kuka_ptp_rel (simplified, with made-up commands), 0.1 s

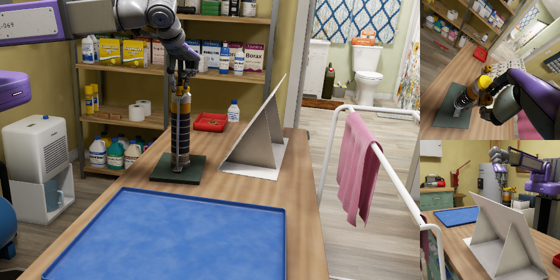R joints -5 98 95 35 -85 -70, 630 162 285, 0 0 -100, 23 97 0, 34, tips 15 23 122, 23 71 123, 6 72 123, -9 31 78, -18 32 70. Torso joints 705. Base. Camera 908 -838 503, -17 92 -34, 98 19 5

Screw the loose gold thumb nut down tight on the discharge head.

GRIP(28.3)
SET_thumb({thumb_x 0.0, thumb_y 4.9, thumb_z 0.0})
SET_index({index_x 0.0, index_y -4.1, index_z 0.0})
SET_middle({middle_x 0.0, middle_y -4.6, middle_z 0.0})
